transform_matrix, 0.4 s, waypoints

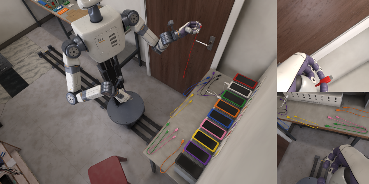R 360 -65 1062, -50 44 -74, 86 21 -46, 11, tips 17 29 107, 17 66 108, 6 43 74, -10 40 66, -22 39 60. L 463 482 1379, 82 57 7, 57 -82 0, 2, tips 18 -34 106, 19 -57 108, 6 -44 65, -10 -43 58, -22 -41 52. Base. Camera 1011 -310 2104, -49 25 -84, 59 80 -10
right matrix: 0.049 0.864 -0.501 0.360 0.872 0.207 0.443 -0.065 0.486 -0.458 -0.744 1.062; gripper: 0.011; thumb: 0.017 0.029 0.107; index: 0.017 0.066 0.108; middle: 0.006 0.043 0.074; ring: -0.010 0.040 0.066; little: -0.022 0.039 0.060
left matrix: -0.064 0.568 0.821 0.463 -0.039 -0.823 0.566 0.482 0.997 0.004 0.075 1.379; gripper: 0.002; thumb: 0.018 -0.034 0.106; index: 0.019 -0.057 0.108; middle: 0.006 -0.044 0.065; ring: -0.010 -0.043 0.058; little: -0.022 -0.041 0.052
base: 0.000 0.000 0.000

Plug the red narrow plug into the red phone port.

right matrix: 0.051 0.861 -0.506 0.365 0.873 0.207 0.441 -0.064 0.485 -0.465 -0.741 1.060; index: 0.018 0.066 0.108; middle: 0.006 0.043 0.075; little: -0.021 0.039 0.060
left matrix: -0.059 0.568 0.821 0.470 -0.038 -0.823 0.567 0.484 0.998 0.002 0.070 1.376; gripper: 0.000; thumb: 0.018 -0.037 0.105; index: 0.019 -0.053 0.106
base: 0.099 0.022 0.003
